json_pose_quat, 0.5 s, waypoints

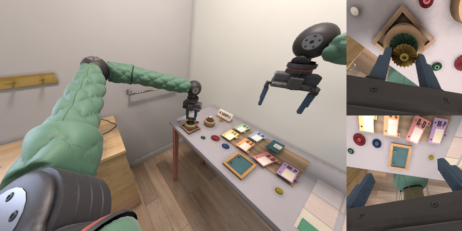R 696 -57 313, 0 0 -100, 0 -100 0, 110. L 741 327 86, 0 -1 -100, 13 -99 1, 43. Camera 137 53 524, 69 48 -54, 57 -82 0
{"right": {"position": [0.696, -0.057, 0.313], "rotation": [0.001, 1.000, 0.000, -0.001], "gripper": 0.110}, "left": {"position": [0.741, 0.327, 0.086], "rotation": [0.003, 0.998, 0.067, 0.000], "gripper": 0.043}}

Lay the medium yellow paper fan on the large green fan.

{"left": {"position": [0.741, 0.327, 0.074], "gripper": 0.040}}
